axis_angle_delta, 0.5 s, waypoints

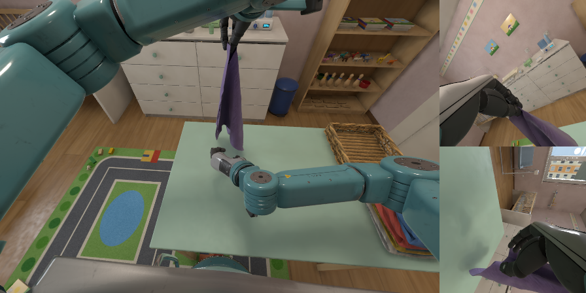R 446 1 930, 78 -20 -59, 25 97 0, 35, tips 15 22 125, 21 72 126, 4 72 125. L 575 17 1210, 32 13 -94, -87 -35 -34, 0, tips 14 -42 126, 24 -48 125, 4 -51 127. Base. Camera 135 7 1377, 61 5 -79, 9 -100 0

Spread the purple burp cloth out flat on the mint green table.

right position: 3.5 -0.3 -0.6; rotation: -0.26 -0.94 0.22 5.0; gripper: 3.5; thumb: 0.0 0.0 0.0; index: 0.0 0.0 0.0; middle: 0.0 0.0 0.0
left position: 0.0 0.0 0.0; thumb: 0.4 -2.4 -0.9; index: -0.5 1.4 -0.7; middle: 0.1 1.0 -0.5
base: 0.0 0.0 0.0
